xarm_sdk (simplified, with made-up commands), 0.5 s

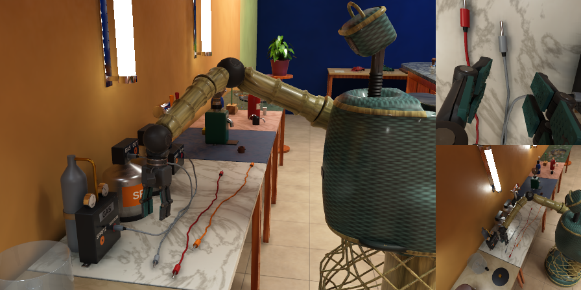R 737 259 151, 4 10 -99, 96 -28 1, 50. Base. Camera 400 1463 722, 11 -95 -28, -99 -12 0
arm.set_servo_cartesian([737.4, 259.0, 151.3, 179.6, -6.2, 74.0])
arm.set_gripper_position(379)
base.move(0.0, 0.0, 0.0)

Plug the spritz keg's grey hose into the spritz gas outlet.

arm.set_servo_cartesian([733.0, 274.4, 75.9, 179.6, -6.4, 91.3])
